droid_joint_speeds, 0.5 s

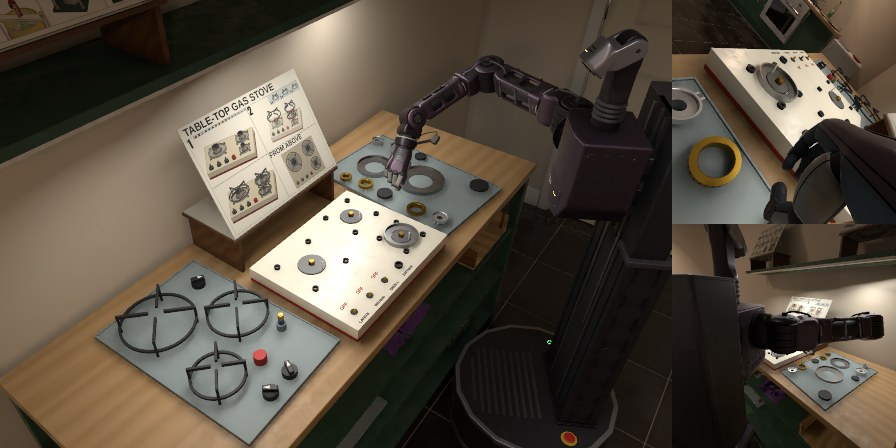R joints 93 57 -112 95 120 -42 -51, 493 -180 876, 1 1 -100, 31 95 1, 7, tips 14 26 90, 15 53 91, 6 37 62, -8 34 56, -18 33 50. Torso joints 632. Base. Camera 503 1212 1873, 10 -77 -64, -99 -13 0

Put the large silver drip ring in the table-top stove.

[-0.23, 0.54, 0.17, -0.09, 0.18, -0.28, -0.65, 0.91, 0.000, 0.000, 0.000, 0.000, 0.000, 0.000, 0.000, 0.000, 0.000, 0.000, 0.000, 0.000, 0.000, 0.000, 0.000, 0.000, 0.000, 0.000, 0.000]
